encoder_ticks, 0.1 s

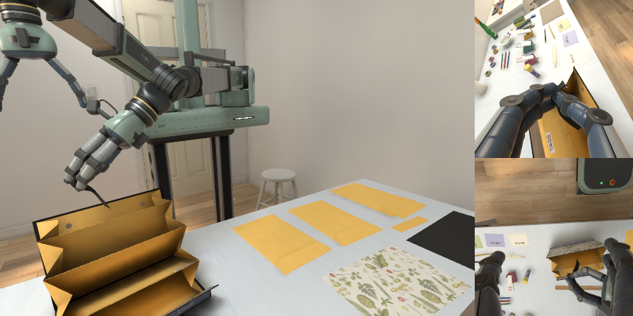R joints 40 109 124 0 -109 -130, 444 -502 1126, 0 0 -100, 0 100 0, 126, tips 0 -75 146, 12 74 147, -12 74 147. L joints -40 86 260 38 -51 2, 603 -450 994, 14 -74 -65, -88 20 -42, 0, tips 0 7 147, 12 -4 147, -12 -4 147. Torso joints 687. Camera 1100 -399 1129, -85 46 -26, 48 88 -4
2503,3285,124,2048,811,569,126,0,-75,146,12,74,147,-12,74,147,1592,3031,260,2480,1467,2073,0,0,7,147,12,-4,147,-12,-4,147,687

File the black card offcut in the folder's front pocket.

2503,3285,124,2048,811,569,126,0,-75,146,12,74,147,-12,74,147,1596,2993,249,2502,1494,2038,0,0,-4,142,12,5,144,-12,4,144,687
